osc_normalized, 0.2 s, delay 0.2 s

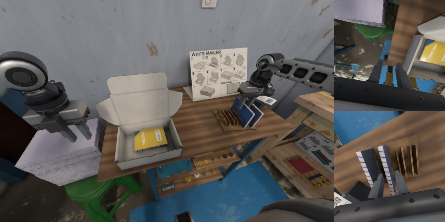R 434 -499 936, 0 0 -100, 19 98 0, 28. L 391 188 993, 0 0 -100, -2 -100 0, 33. Base. Head -15 42. Camera 121 -21 1287, 72 -19 -67, -26 -97 0

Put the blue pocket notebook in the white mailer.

[0.000, 0.000, 0.000, 0.000, 0.000, 0.000, 0.60, 0.000, 0.000, 0.000, 0.000, 0.000, 0.000, 0.41, 0.000, 0.000, 0.000, 0.000, 0.000]
